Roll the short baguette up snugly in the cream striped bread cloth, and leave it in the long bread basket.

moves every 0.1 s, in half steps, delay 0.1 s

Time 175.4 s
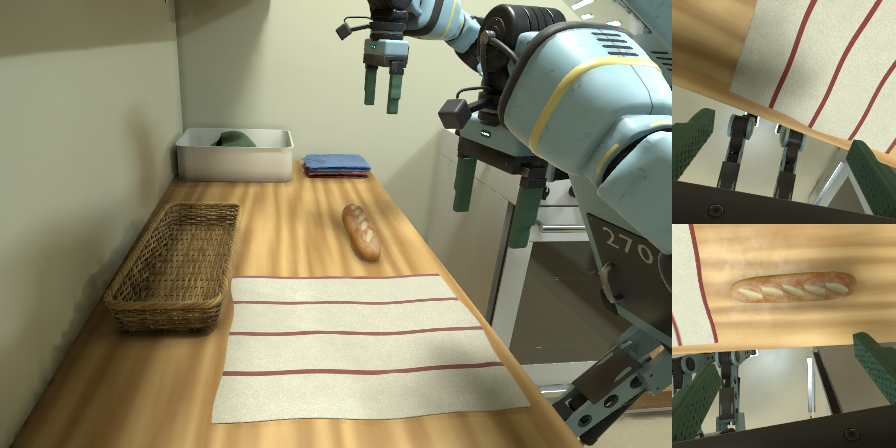C521 R525533497500600499468500595110e584501542 L552553391500600501469499595110e579532326

hold
B505499494
B517495480
B532490463
B543486451
B546485449
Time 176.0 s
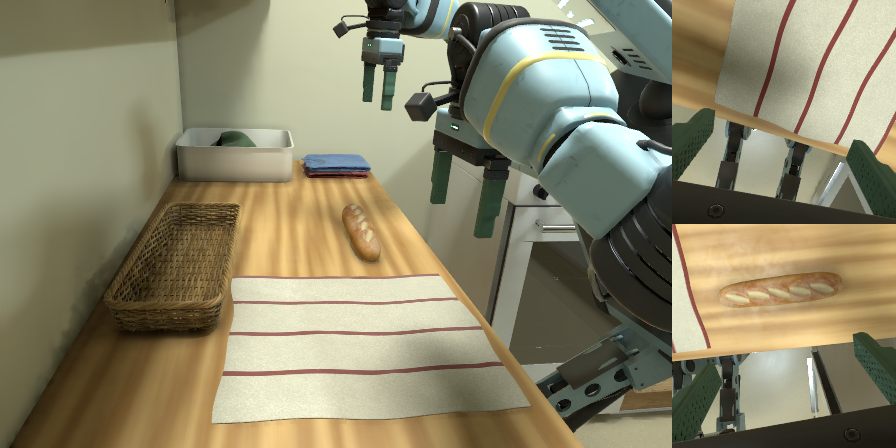C521 R522532506499600500475500597110e584501545 L541553398500600501476499597110e566532330

B539487456
B525492470
B509497488
hold
hold
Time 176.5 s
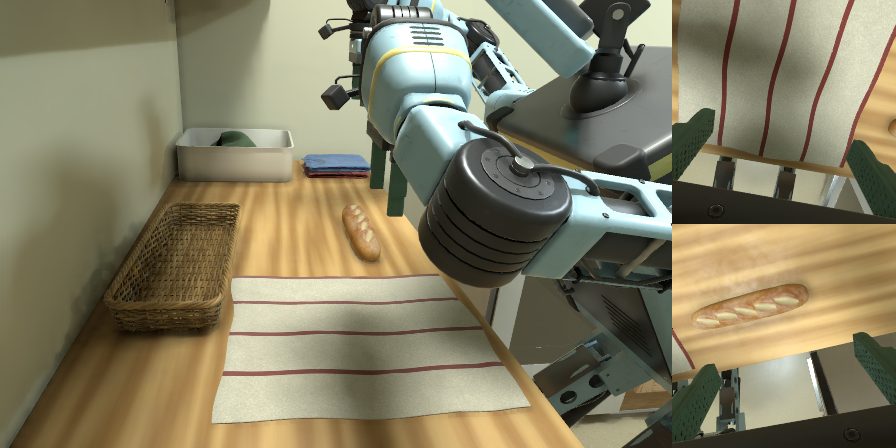C521 R516533522500600499486501599110e583501554 L523554412501600500488500599110e536532343

hold
hold
hold
hold
hold
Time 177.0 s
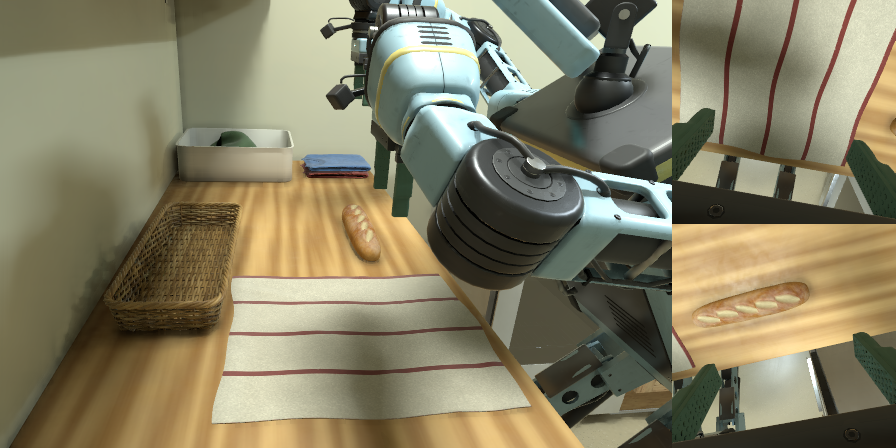C521 R517533521500600499486500599110e583501554 L524553412500600501487499599110e538532343

hold
R498502501499498503500
R500502500501494506500e513500502
R501502502501490511500e522496502
R501504502500486513500e527496504
R499506503501482515500e531500506
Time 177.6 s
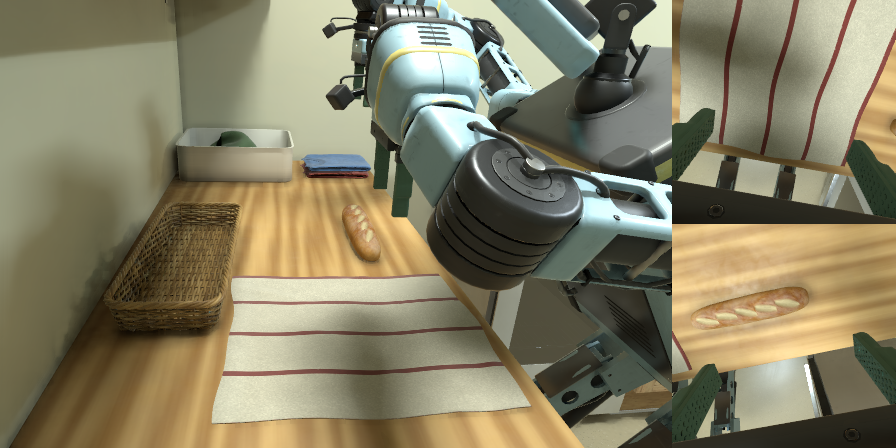C521 R517533521495600500482499598110e586501554 L524553412500600501487499599110e537532343

R499508503503478519500e536502508
R499508503502476521500e541504510
R500510500500474522500e544508511
R502512499503474523500e546510510
R503512496503474523500e546514510
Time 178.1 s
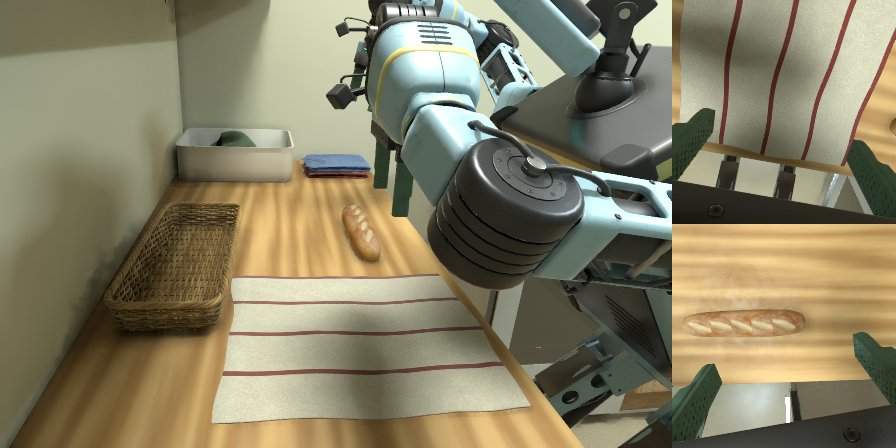C521 R517535522478597498463493593110e596502557 L524553412500600501487499599110e537532343

R503510494503474523500e543516509
R503510492502474521500e539518509
R502510490501476520500e533518507
R502510490502478517500e531516506
R503508489503482514500e525514505
